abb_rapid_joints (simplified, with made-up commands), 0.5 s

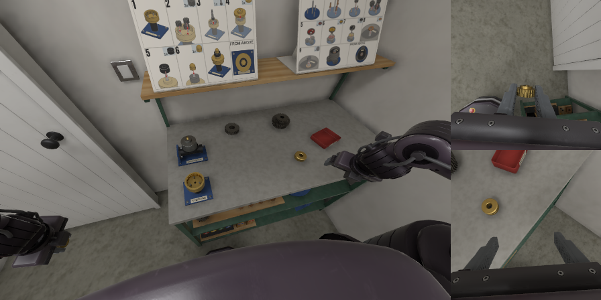R joints 85 117 -87 138 -74 -27 -27, 317 -485 1036, 36 -35 -87, -70 -71 0, 92. L joints 93 103 -108 128 -79 -29 19, 299 466 951, 12 30 -95, 99 -11 9, 28. Torso joints 793. Base. Head -12 51. Camera 127 -18 1498, 61 -13 -78, -21 -98 0
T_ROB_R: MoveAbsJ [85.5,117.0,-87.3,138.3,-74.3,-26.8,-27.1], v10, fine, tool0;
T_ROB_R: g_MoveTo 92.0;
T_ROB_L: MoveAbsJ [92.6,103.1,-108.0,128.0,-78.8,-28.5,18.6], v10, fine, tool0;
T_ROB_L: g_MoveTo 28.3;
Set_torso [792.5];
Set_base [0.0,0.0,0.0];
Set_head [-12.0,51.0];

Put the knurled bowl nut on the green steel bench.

T_ROB_R: MoveAbsJ [85.4,116.7,-87.0,138.7,-74.9,-26.9,-26.4], v200, fine, tool0;
T_ROB_L: MoveAbsJ [92.5,103.5,-108.1,127.7,-78.4,-28.4,17.8], v200, fine, tool0;
T_ROB_L: g_MoveTo 15.6;
Set_base [4.7,-89.8,0.1];
Set_head [-11.9,51.0];
